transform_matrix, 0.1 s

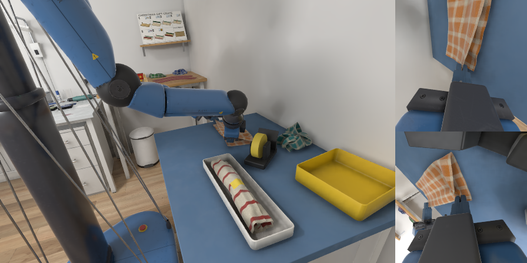R 534 -35 30, 14 55 -83, -37 -75 -55, 2. L 550 190 27, 75 -8 -66, -65 7 -75, 2. Base. Camera 275 -688 397, 18 89 -42, 97 -24 -10
right matrix: 0.919 -0.370 0.136 0.534 -0.381 -0.745 0.547 -0.035 -0.101 -0.555 -0.826 0.030; gripper: 0.002
left matrix: -0.108 -0.653 0.750 0.550 -0.994 0.074 -0.078 0.190 -0.005 -0.754 -0.657 0.027; gripper: 0.002
base: 0.000 0.000 0.000

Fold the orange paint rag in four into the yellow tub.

right matrix: 0.919 -0.369 0.136 0.534 -0.380 -0.747 0.546 -0.035 -0.099 -0.554 -0.827 0.030; gripper: 0.021
left matrix: -0.108 -0.651 0.751 0.550 -0.994 0.075 -0.078 0.190 -0.005 -0.755 -0.656 0.027; gripper: 0.014
